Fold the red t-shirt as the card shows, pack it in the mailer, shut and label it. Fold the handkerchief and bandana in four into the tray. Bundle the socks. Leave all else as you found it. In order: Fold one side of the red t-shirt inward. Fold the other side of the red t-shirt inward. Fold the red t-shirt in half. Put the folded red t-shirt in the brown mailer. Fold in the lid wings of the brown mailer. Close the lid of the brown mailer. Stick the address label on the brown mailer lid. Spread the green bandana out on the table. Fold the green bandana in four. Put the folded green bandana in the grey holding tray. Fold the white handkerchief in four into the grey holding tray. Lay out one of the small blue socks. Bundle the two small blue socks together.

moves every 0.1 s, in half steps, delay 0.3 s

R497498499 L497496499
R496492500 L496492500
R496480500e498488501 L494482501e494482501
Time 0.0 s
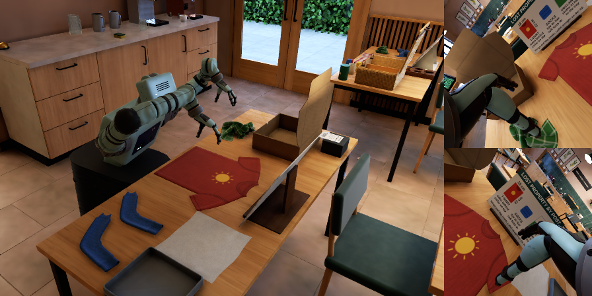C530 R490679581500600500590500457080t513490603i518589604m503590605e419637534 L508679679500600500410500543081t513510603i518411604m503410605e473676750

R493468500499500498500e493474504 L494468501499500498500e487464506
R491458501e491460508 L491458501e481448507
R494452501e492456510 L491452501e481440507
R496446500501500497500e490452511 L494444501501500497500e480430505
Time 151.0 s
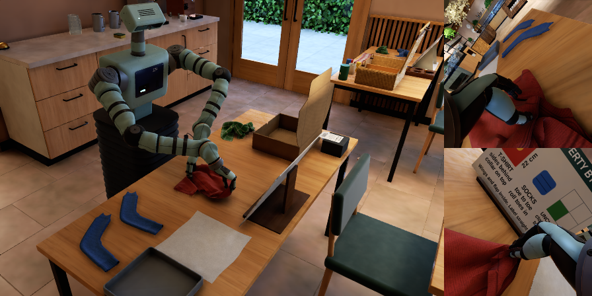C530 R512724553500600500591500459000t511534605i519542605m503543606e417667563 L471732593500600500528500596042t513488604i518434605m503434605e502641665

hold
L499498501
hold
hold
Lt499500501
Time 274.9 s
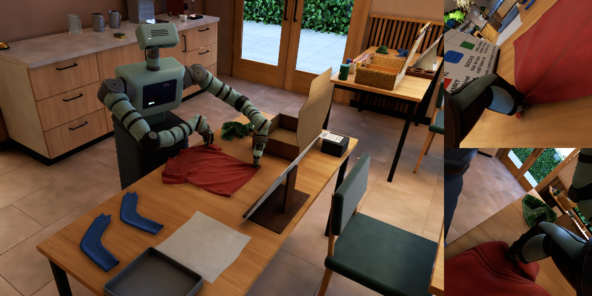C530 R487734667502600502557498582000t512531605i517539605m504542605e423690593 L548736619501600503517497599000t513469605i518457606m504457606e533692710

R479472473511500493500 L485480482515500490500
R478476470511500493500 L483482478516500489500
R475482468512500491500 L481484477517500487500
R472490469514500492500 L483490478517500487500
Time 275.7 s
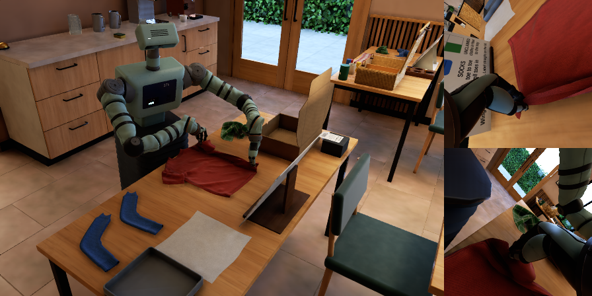C530 R478725656512598518556478580000t512531605i517539605m504542605e405692581 L542729612516596525514473595000t513469605i518457606m504457605e535685694

R474504466515500490500 L481498477521500485500
R476506469515500490500 L482500480520500486500
R478508470513500489500 L482502480517500487500
R477512472512500491500 L484504481517500487500
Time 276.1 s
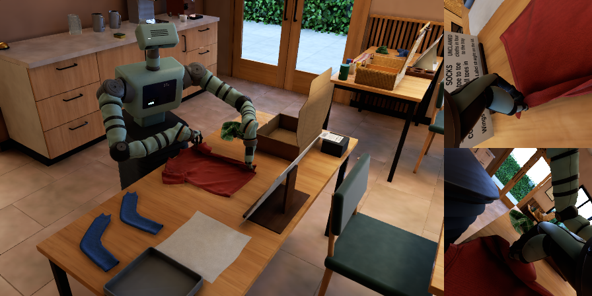C530 R473725649520593529553464577000t512531605i517539605m504542605e391695578 L539730606526588540510457589000t513469605i518457606m504457605e531682681

R477518472511500493500 L484506481516500489500
R481520474511500493500 L485508482513500489500
R484520481509500494500 L488508486512502491500
R488518486505500496500 L492506490509502494500
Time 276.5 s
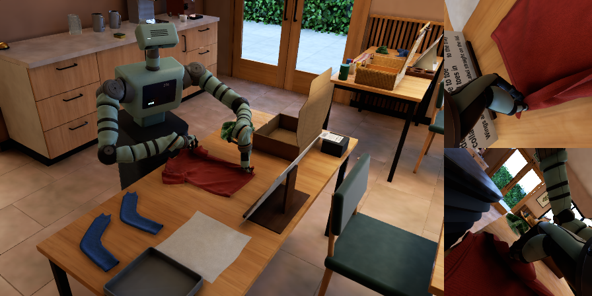C530 R468728642527588539550453573000t512531605i517539604m504542605e379700579 L536731602534578552505443582000t513469605i518457606m504457605e526680670

R492512490504500498500 L493504496506500494500
R496504495
hold
R498498503500500500500 L499496502
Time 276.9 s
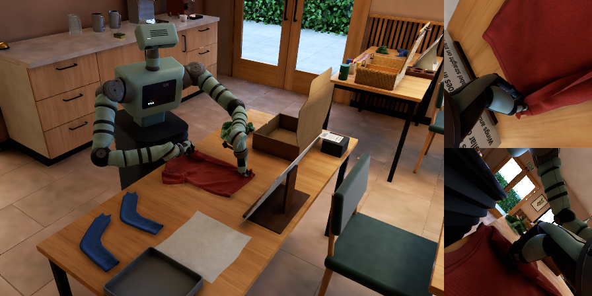C530 R465732638531584544548446570000t512531605i517539604m504542605e373703582 L534733599539571558502436577000t513470605i518457606m504457605e521680663

hold
hold
hold
hold
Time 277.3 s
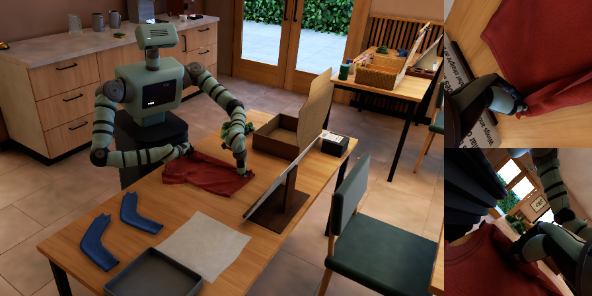C530 R465733637531584545548446569000t512532605i517539604m504542605e373703582 L534733599540571559501436577000t513470605i518457606m504457605e521680663

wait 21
Ri497478487
hold
hold
hold
hold
hold
hold
hold
hold
hold
hold
hold
hold
hold
hold
hold
hold
hold
R498496499 L496498500
R496496495 L495498497
R494496494m501487493 L494496494
R495496497501500498500 L494494494
hold
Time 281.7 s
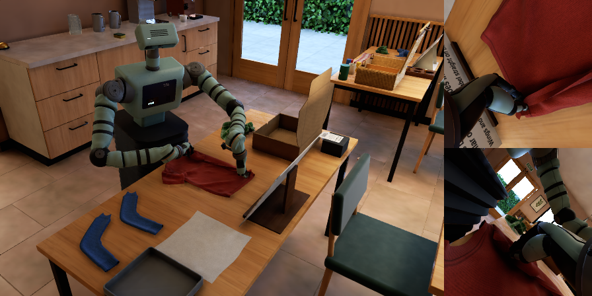C530 R465733637531584545548446569000t511532605i518539604m504542605e372703582 L533733598540571559501436577000t513470605i518457606m504457605e520680663

Rt507538479
hold
hold
hold
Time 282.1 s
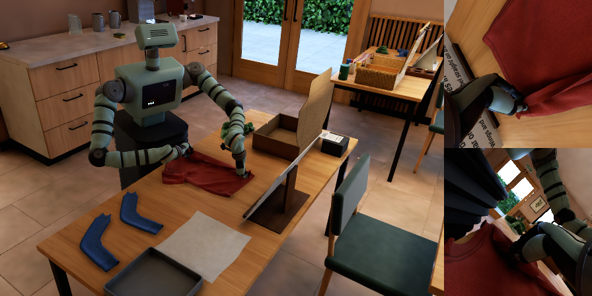C530 R464733636531584545547445569000t511532605i518539604m503542606e371703582 L533733597540571559501436577000t513470605i518457606m504457605e520679662

Rt507538478i496478486
Rm502486492
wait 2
Rt506534481i497482489m502489493 Lt504466481i497522488m500509494
Rt504516492i499499498m501501497 Lt501483492i499506496m499498497
Rt502493499i500515501m500515500 Lt500505499i500487501m498486500
Rt502484500i500519501 Lt499514500i500482501m498487500
Rt502481500i499521500m501517500 Lt500517500i500482499m499484501
Rt501488500i500512500m501508500 Lt500511500i500490499m500491500
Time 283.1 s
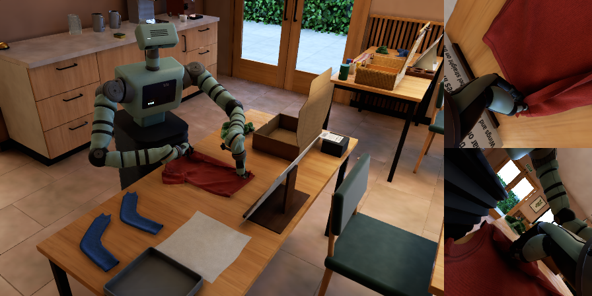C530 R464733636531584545547445569000t511533604i518544605m502547605e371703582 L533733597540571559501436577003t513468604i518454606m504452604e520679662

Rt500496500i500504500 Lt500504500i500497499m500496500
hold
Li500501500
Lt500499500
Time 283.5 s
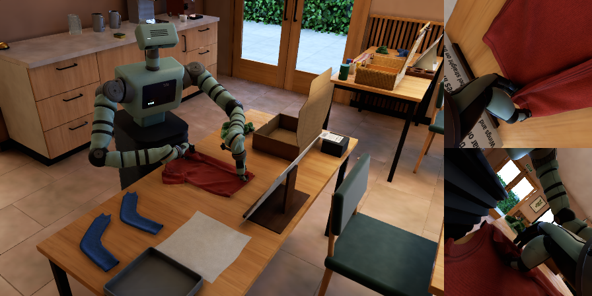C530 R464733636531584545547445569032t513517604i518561605m503562605e371703582 L533733597540571559501436577031t513483605i518439605m503439605e520679662

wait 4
R497496501498500503500 L499496502495502504500
R497496498495500504500 L497496501489502507500
R498496496492500505500 L496496500485500510500
R496496495489500507500 L495494497480500514500
R494496494487500511500 L496496495476500516500
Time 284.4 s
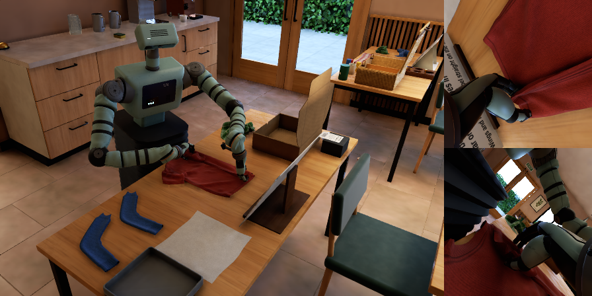C530 R464733636530585544548447570032t513517604i518561605m503562605e372702581 L533733597538574555504439579031t513482605i518439605m503439605e521680663

R494496494487500511500 L494498494474500517500
R492498493484500511500 L493498496472500518500
R492496493482500510500 L494498494472500518500
R494496494483500513500 L492498493471500520500
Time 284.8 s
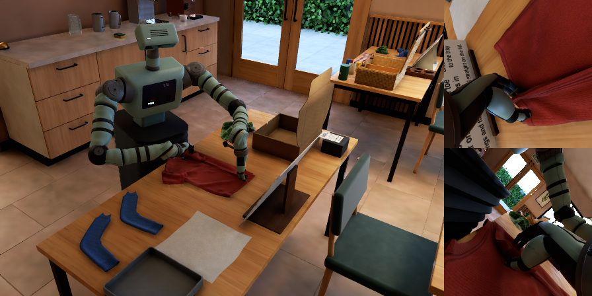C530 R463732634524590536552457574032t513517604i518561605m503562605e374697577 L531733595529586541510454588031t513482605i518439605m503439605e525682670

R494498491483500513500 L492500493471500520500
R493498489481500512500 L491502492471500520500
R492498490480500514500 L489500491472500518500
R489496487479498515500 L487498487476500516500
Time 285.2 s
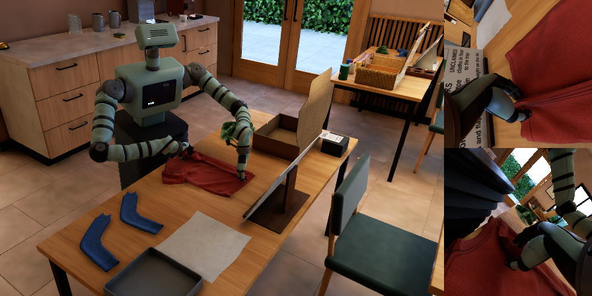C530 R461733631514597521555474579032t513517604i518561605m503562605e377691573 L529734592513597519516479597031t513482605i518439605m503439605e527687678

R488494481476498516500 L484498483480500514500
R486492477480500514500 L481498481488500509500
R487490476485500510500 L481496481492500505500
R487484476 L481488481
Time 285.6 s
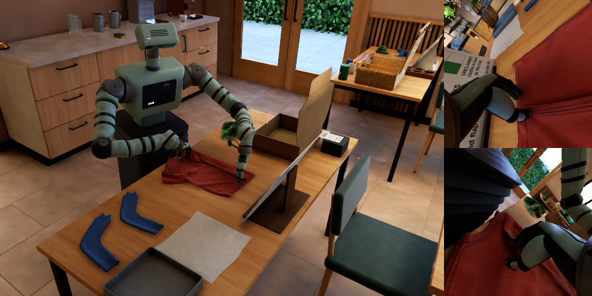C530 R459733627504600507557492582032t513517604i518561605m503562605e382683569 L526734588503600503517496598031t513482605i518439605m503439605e526692682

R488478477 L483480485497500501500
R491476480 L487476490
R495474485 L490474494
R497476489 L493476496
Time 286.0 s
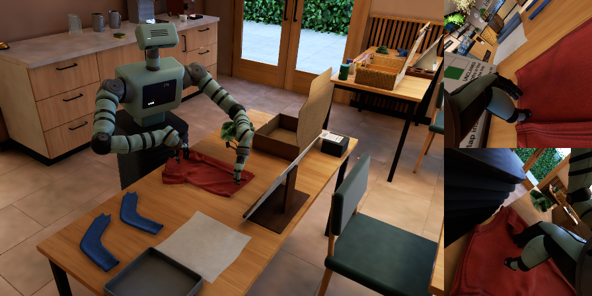C530 R456730621500600500557500582032t513517604i518561605m503562605e381677567 L523733584500600500517500599031t513482605i518439605m503439605e525692680

R497482493 L497480498
R499490497
L499494502
hold
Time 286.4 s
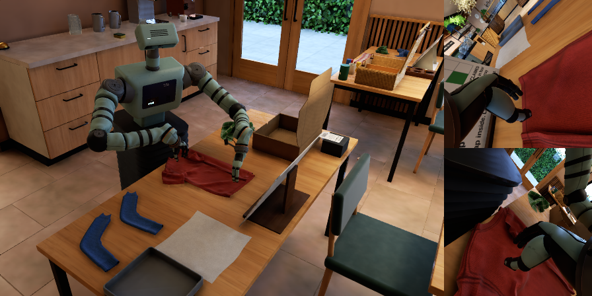C530 R455725618500600500557500582032t513517604i518561605m503562605e379674565 L521728583500600500517500599031t513482605i518439605m503439605e525690678

hold
R491494492t500498500i500503500m500502500 L495496497t500503500i500497500m500498500
R485492479 L488494488
R479492466i500502500 L482494480i500498500m500498500
R475490457 L479494473500498500500
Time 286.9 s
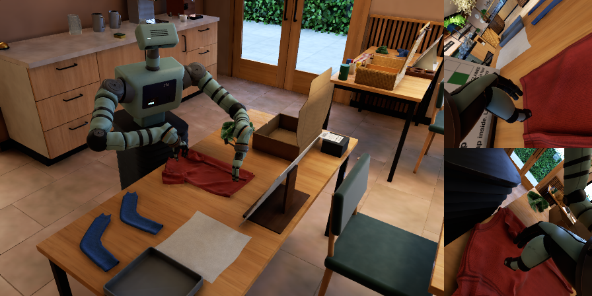C530 R455725618500600500557500582032t513517604i518561605m503562605e378673565 L521728582500600500517500599031t513482605i518439605m503439605e525690678

R471492447 L476494469
R470494442 L473494467500500500500
R470498442 L472498469
R471504443499500502500 L474500470
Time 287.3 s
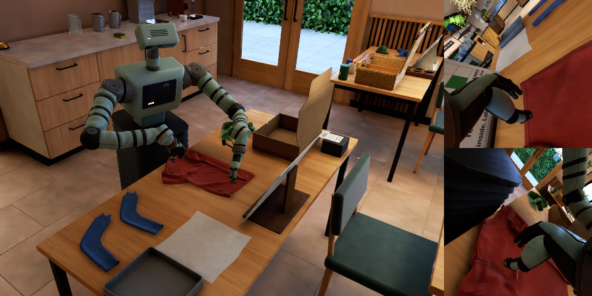C530 R449724607500600500557500582036t513515604i518564605m503563605e370670564 L517727576500600500516500599036t513485605i518436605m503436605e522689672

R474512449 L477502472
R480516455 L481504477
R486516466 L484506483
R490512478 L490502489
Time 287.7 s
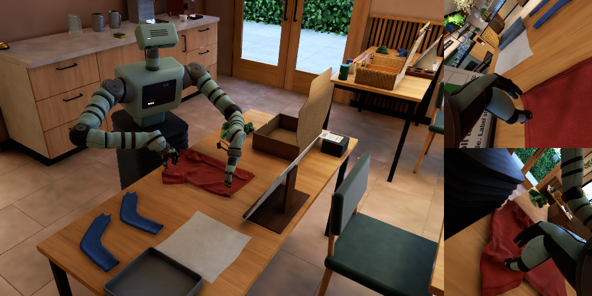C530 R444724596500600500557500582036t513515604i518564605m503563605e361668565 L512728569500600500516500599036t513485605i518436605m503436605e517687665

R495506490 L496500495
L499498502
hold
R501496503
